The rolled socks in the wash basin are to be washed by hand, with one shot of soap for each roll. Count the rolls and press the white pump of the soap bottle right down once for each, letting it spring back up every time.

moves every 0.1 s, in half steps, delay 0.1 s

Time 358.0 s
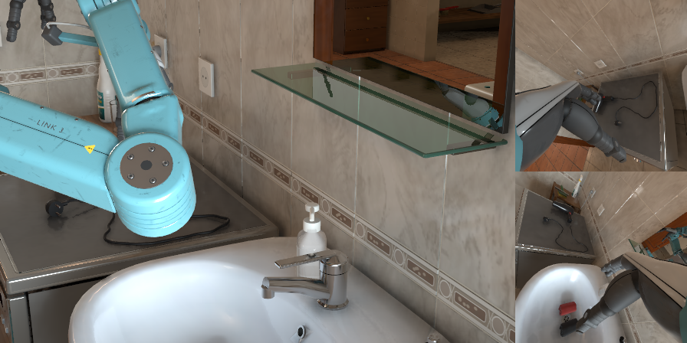C520 R455588553500600500536500593096t515488623i521606624m504606625e466583475 L399568632500600500464500407096t515512623i521394624m504394625e321545609

hold
Rt507504501i500503499m500501500
Rt537527501i501509496m500509499
Rt557557487i503525486m500522495
Rt549581466i505530479m500538483
Rt509586453i504527478m500535479
Rt485560464
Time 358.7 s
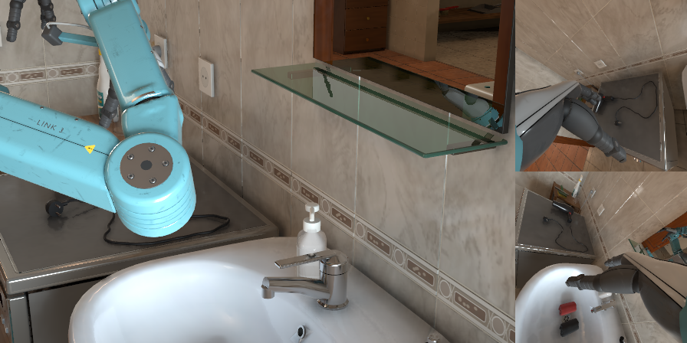C520 R455588553500600500536500593073t574541612i524627613m504631619e466583475 L399568632500600500464500407096t515512623i521394624m504394625e321545609

Rt480531480i501505495
Rt492510493i499500500m500500499
Rt496494505i493477517m500474518
Rt492478512i490443525m500427519
Rt481464512i494423518m501402483
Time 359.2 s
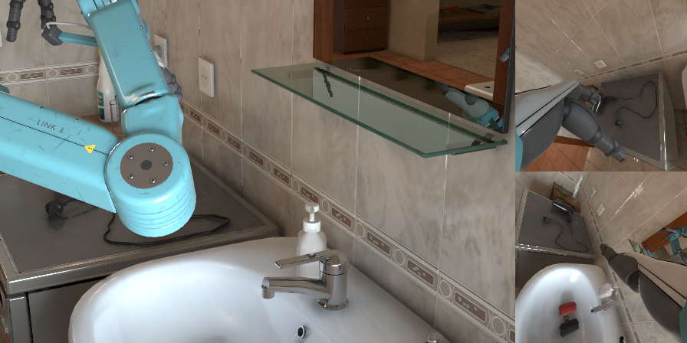C520 R455588553500600500536500593024t560600577i523632609m504645610e466583475 L399568632500600500464500407096t515512623i521394624m504394625e321545609

Rt469457500i498440504m502426454
Rt473465493i501472497m501468458
Rt483478494i500492498
Rt493492497i500497499
Rt496496498i500495499m501499495
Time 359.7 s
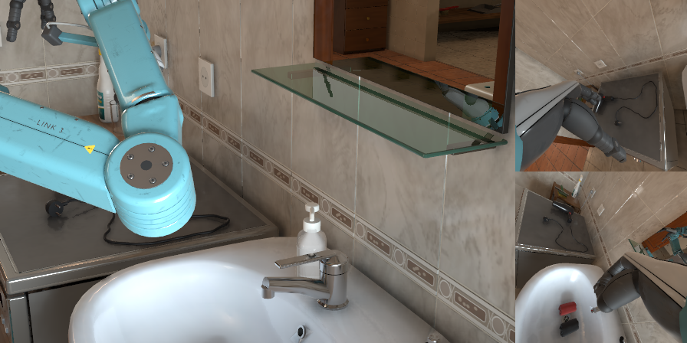C520 R455588553500600500536500593000t525548582i517554626m505544579e466583475 L399568632500600500464500407096t515512623i521394624m504394625e321545609

R511506506503504499500
R527516514506508496500i501496499
R548530527508514494500i500498499
R567544538512522491500
R578550542513526488500
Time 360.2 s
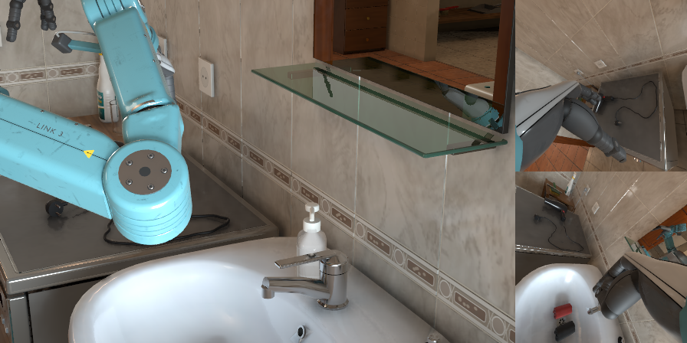C520 R460591556502600504541496591000t521545580i517548624m506543574e465586474 L399568632500600500464500407096t515512623i521394624m504394625e321545609

R580552545515526488500
R582552545515526488500
R582552545515526486500
R582552545517526487500
R581552547517526487500e510490514
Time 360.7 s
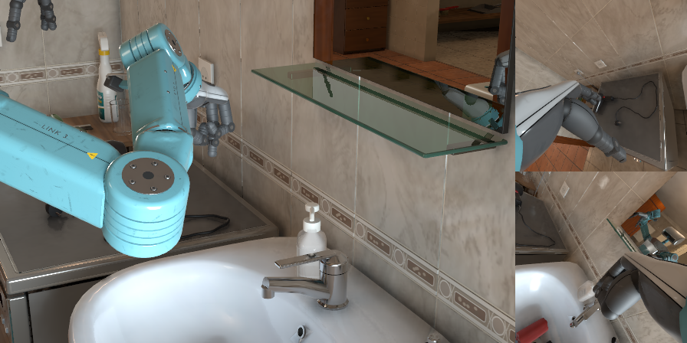C520 R482605568514598513560481578000t521544580i517548624m506543574e464588474 L399568632500600500464500407096t515512623i521394624m504394625e321545609

R581550547517526487500e514486526
R581550547515526486500e511506536
R583550548515522488500
R583552548512518491500
R575548545508512494500
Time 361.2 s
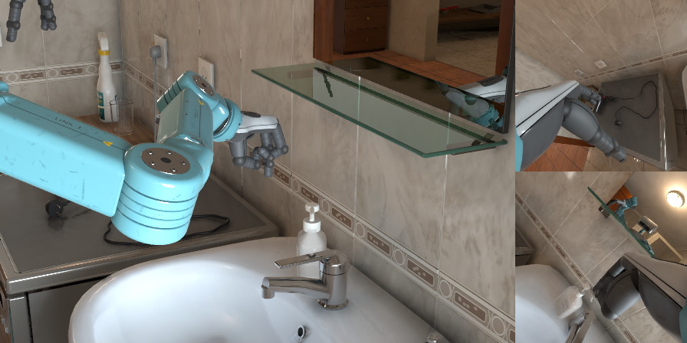C520 R504618580528594521573465559000t521544580i517548624m506543574e467589482 L399568632500600500464500407096t515512623i521394624m504394625e321545609

R565542539
R551532530
R535522521
R523512514
R512506508
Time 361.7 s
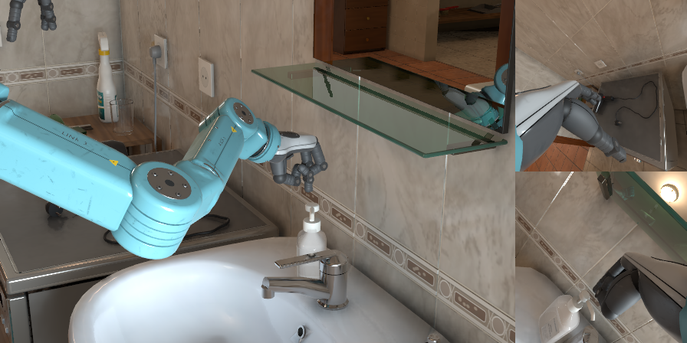C520 R519628589531592522575462554000t521544580i517548624m506543574e465599495 L399568632500600500464500407096t515512623i521394624m504394625e321545609

hold
hold
R500502500
R501508503
R502516505
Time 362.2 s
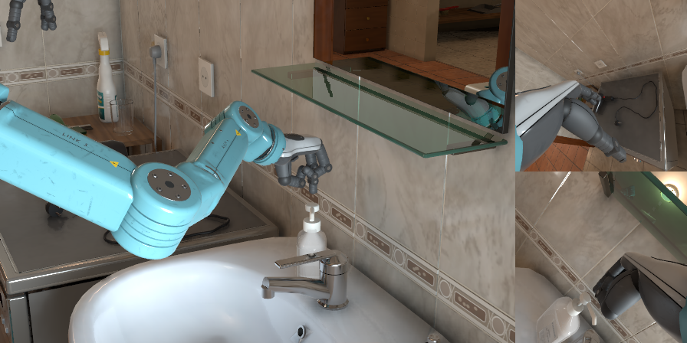C520 R521629590531592523575461554000t521544580i517548624m506543574e465600496 L399568632500600500464500407096t515512623i521394624m504394625e321545609

R502524505
R501528503
R498528499
R498526499
R498526499i499503501
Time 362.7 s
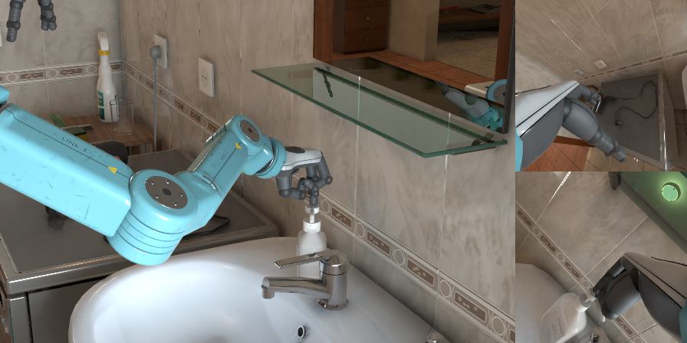C520 R521635591531592523575461554000t521544580i517549624m506543574e463602498 L399568632500600500464500407096t515512623i521394624m504394625e321545609

R500528500
R500526500
R500524500
hold
Ri500498500
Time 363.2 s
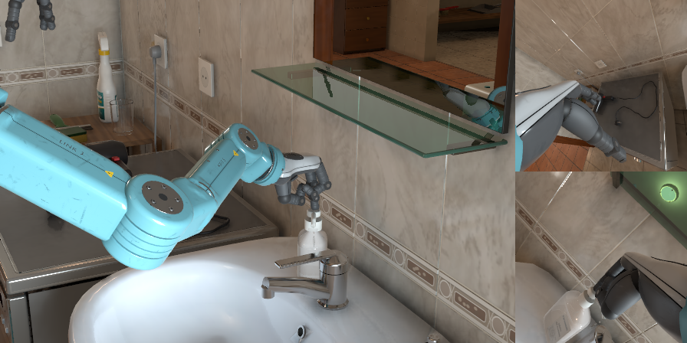C520 R521637591532591524574460554000t521544580i516552626m506543574e462604498 L398568632500600500464500407096t515512623i521394624m504394625e321545609

hold
R501522498i501495499
Ri501493497
Ri501494498
Ri501494498
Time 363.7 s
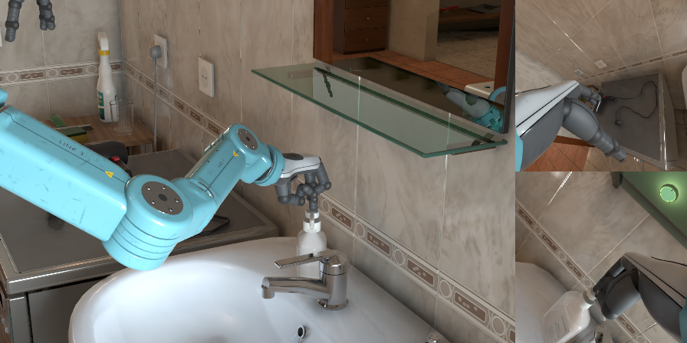C520 R521637591532591524574459553000t521544580i517549625m506543574e462604498 L398568632500600500464500407096t515512623i521394624m504394625e321545609

R500512500i501494498
R500498500
R502484501
R500478500
R500480500
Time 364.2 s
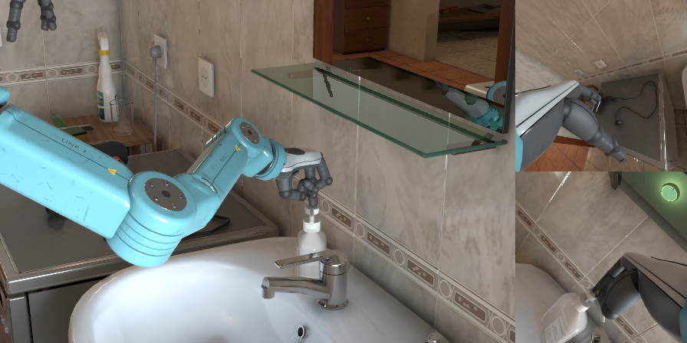C520 R521634591532592523575461554000t521544580i517546624m506543574e463603498 L399568632500600500464500407096t515512623i521394624m504394625e321545609

R499486502i500498499
R502502501i500502501
R501518498i499503501
R499528497i499504501
R498530499i500502501
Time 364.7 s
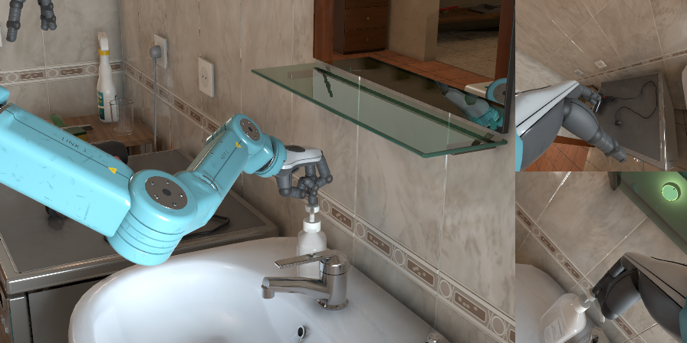C520 R521634591531592523575461554000t521544580i517546624m506543574e463602498 L399568632500600500464500407096t515512623i521394624m504394625e321545609

R498530499i500502501
R501528498
hold
R500522500
hold
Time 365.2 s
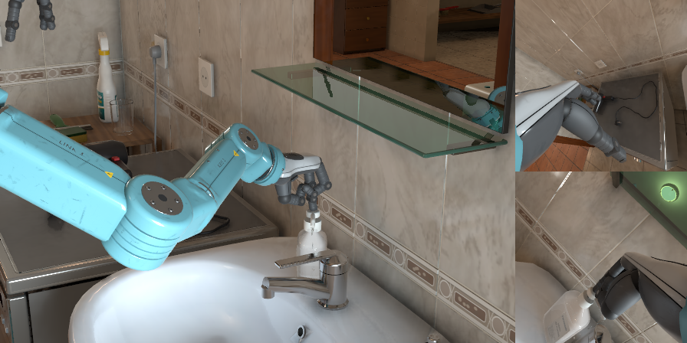C520 R521637591532592524574460554000t521544580i517548625m506543574e462604498 L398568632500600500464500407096t515512623i521394624m504394625e321545609

Ri500499500
hold
hold
hold
R502510501
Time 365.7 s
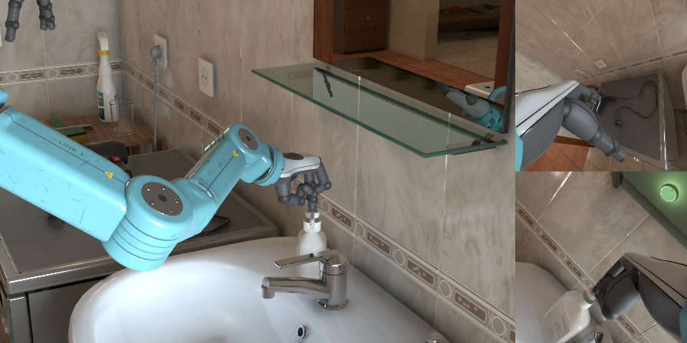C520 R521637591532592524574460554000t521544580i517548625m506543574e462604498 L398568632500600500464500407096t515512623i521394624m504394625e321545609

R502498501
R503480503e511482500
R500468500
R483458488
R465452473
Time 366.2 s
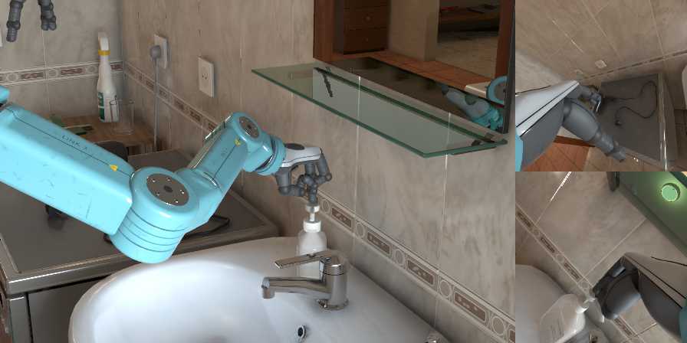C520 R521632591531592523575461554000t521544580i517547624m506543574e464601497 L399568632500600500464500407096t515512623i521394624m504394625e321545609

R443458457
R426466445
R417472439
R415478441
R418484444
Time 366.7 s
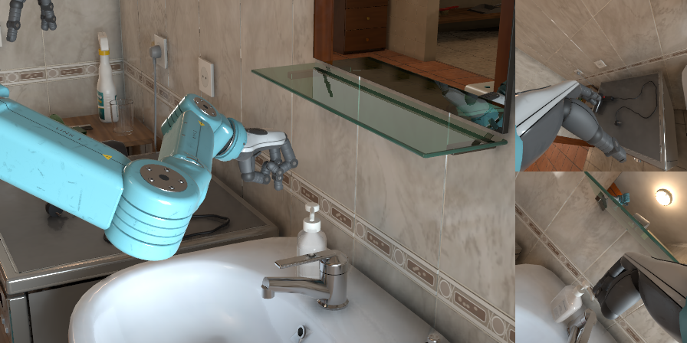C520 R504622578532592523574461554000t521544580i517547624m506543574e465593482 L399568632500600500464500407096t515512623i521394624m504394625e321545609

R429488448
R449490459
R467494474
R485498488
hold
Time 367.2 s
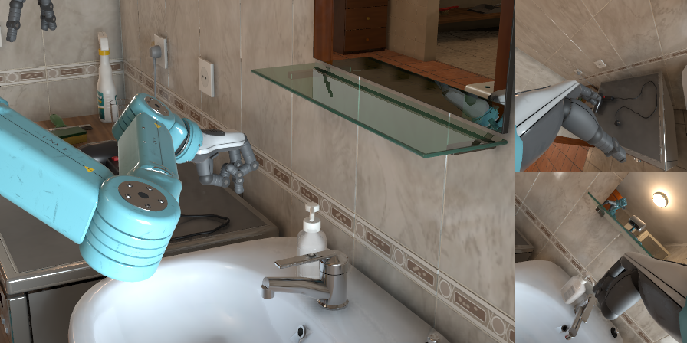C520 R489620568531592523575461554000t521544580i517547624m506543574e460594470 L399568632500600500464500407096t515512623i521394624m504394625e321545609

R500500500
hold
hold
hold
hold
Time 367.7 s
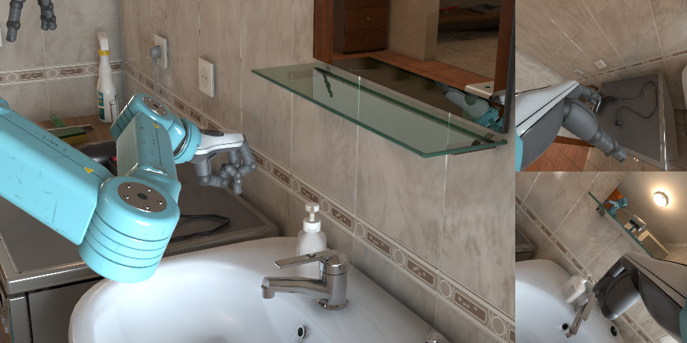C520 R489620568531592523575461554000t521544580i517547624m506543574e460594470 L399568632500600500464500407096t515512623i521394624m504394625e321545609

Rt500500505i499506502m500500502
Rt498495525i499524505m499503518
Rt496473541i500537503m498517538
Rt495449535i503544499m498548545
Rt496453518i505536495m499558530
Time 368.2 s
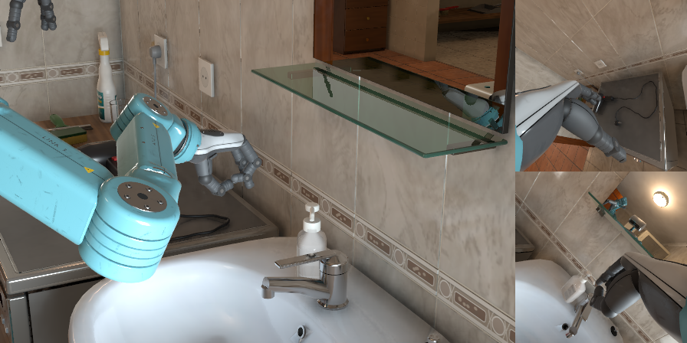C520 R489620568531592523575461554019t518530615i517577629m505552605e460594470 L399568632500600500464500407096t515512623i521394624m504394625e321545609

Rt498469502m500543511
Rm500521501
Rt500495499
Ri500501500
Rt500499500
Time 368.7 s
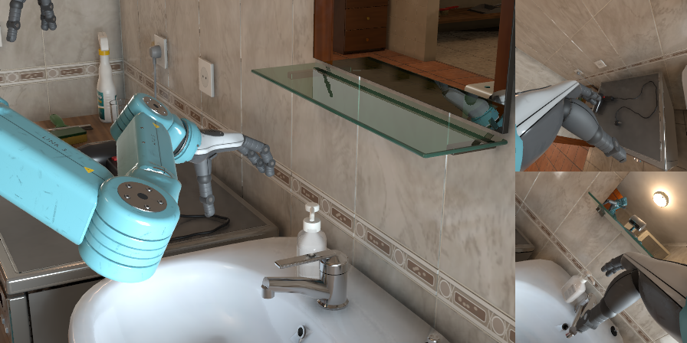C520 R489620568531592523575461554096t515488623i521606624m504606626e460594470 L399568632500600500464500407096t515512623i521394624m504394625e321545609

hold
hold
hold
hold
hold
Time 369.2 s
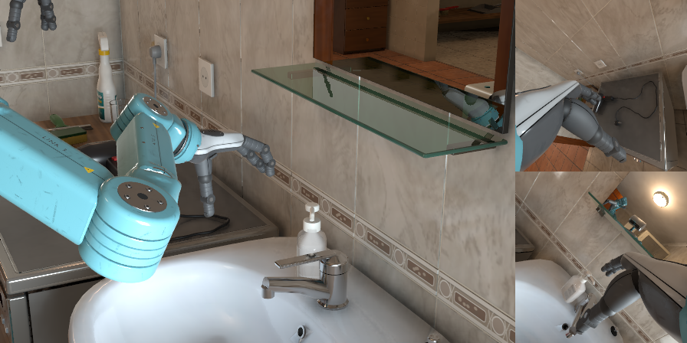C520 R489620568531592523575461554096t515488623i521606624m504606626e460594470 L399568632500600500464500407096t515512623i521394624m504394625e321545609

hold
hold
hold
hold
hold
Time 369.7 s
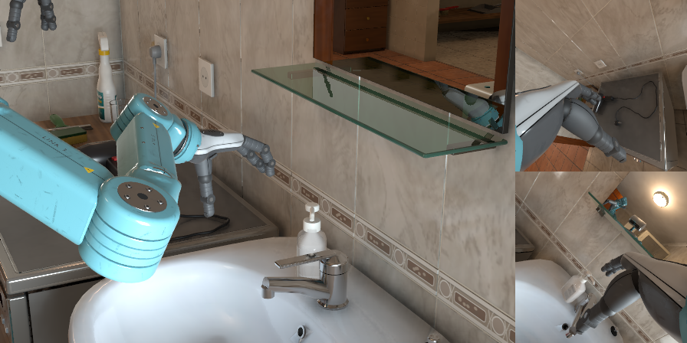C520 R489620568531592523575461554096t515488623i521606624m504606626e460594470 L399568632500600500464500407096t515512623i521394624m504394625e321545609

hold
hold
hold
hold
hold
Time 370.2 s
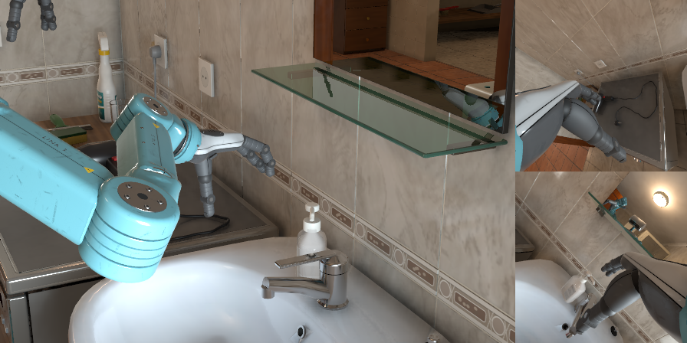C520 R489620568531592523575461554096t515488623i521606624m504606626e460594470 L399568632500600500464500407096t515512623i521394624m504394625e321545609

hold
hold
hold
hold
hold
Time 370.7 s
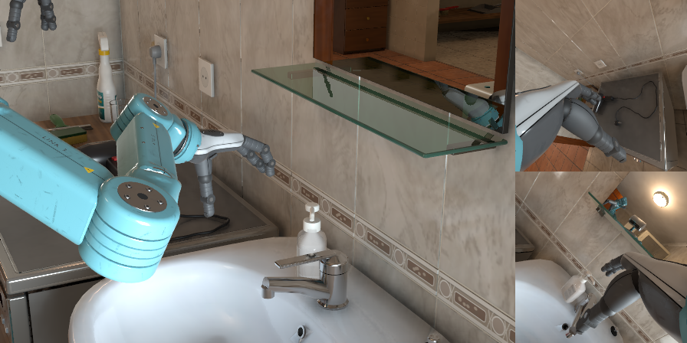C520 R489620568531592523575461554096t515488623i521606624m504606626e460594470 L399568632500600500464500407096t515512623i521394624m504394625e321545609

hold
hold
hold
hold
hold
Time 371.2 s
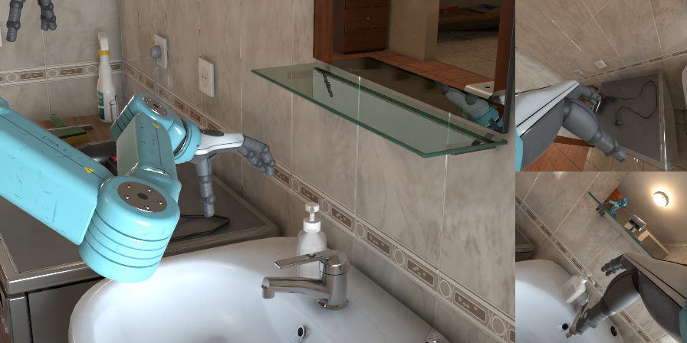C520 R489620568531592523575461554096t515488623i521606624m504606626e460594470 L399568632500600500464500407096t515512623i521394624m504394625e321545609

hold
hold
hold
hold
hold
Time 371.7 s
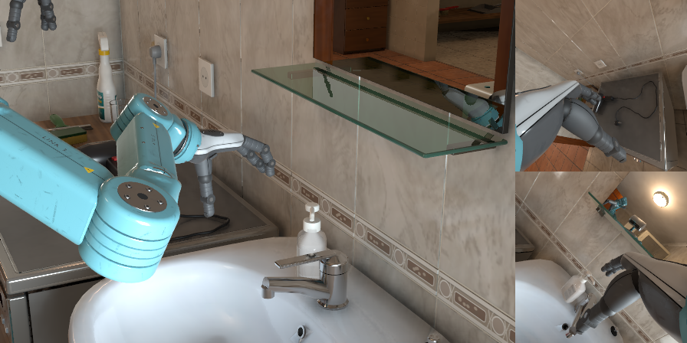C520 R489620568531592523575461554096t515488623i521606624m504606626e460594470 L399568632500600500464500407096t515512623i521394624m504394625e321545609

hold
hold
hold
hold
hold
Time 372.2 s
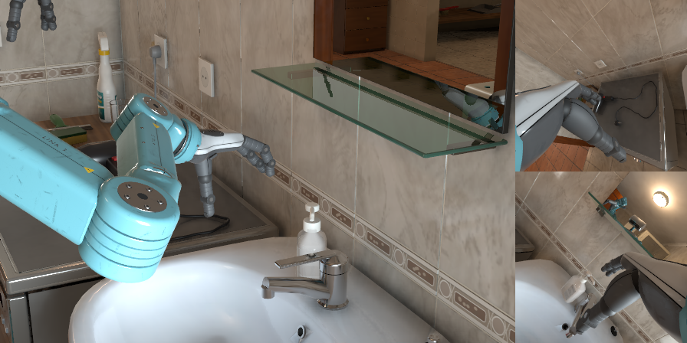C520 R489620568531592523575461554096t515488623i521606624m504606626e460594470 L399568632500600500464500407096t515512623i521394624m504394625e321545609

done
